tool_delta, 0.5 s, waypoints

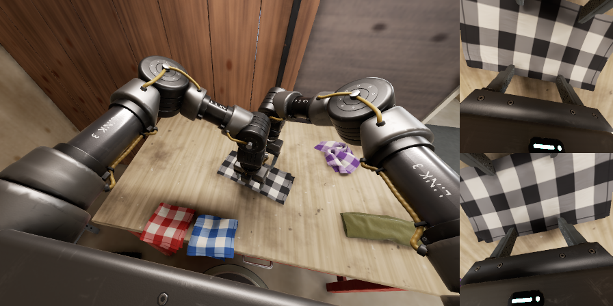R 135 591 444, -8 99 -14, -87 0 50, 84. L 78 590 347, 8 99 13, 87 0 -50, 85. Base. Camera 1446, 0 77 64, 100 0 0

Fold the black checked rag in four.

R501501504500499497500 L500502505500500497500 B500500500
